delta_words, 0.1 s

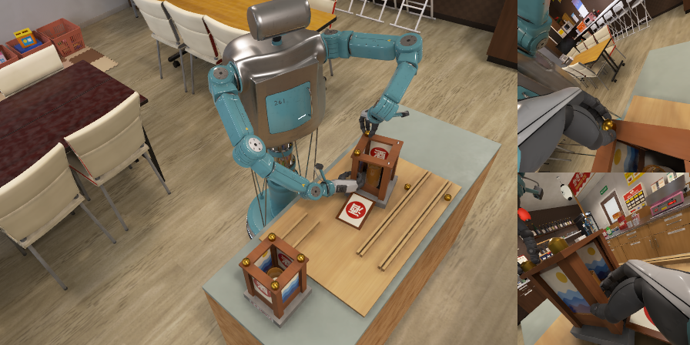R 269 1169 1055, 45 34 83, 88 1 -48, 18, tips 16 29 124, 21 61 125, 5 63 126. L 332 1047 1166, 1 100 0, 29 0 -96, 17, tips 16 -32 124, 23 -63 125, 6 -64 125. Base. Camera 2101, -7 73 68, 100 10 0

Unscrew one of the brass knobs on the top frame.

R right 1 tipaway 0 close 15t502521493i499487495m500494498 L right 0 ccw 2 tipleft 1 close 15t502475490i498513496m500512495 B500500500
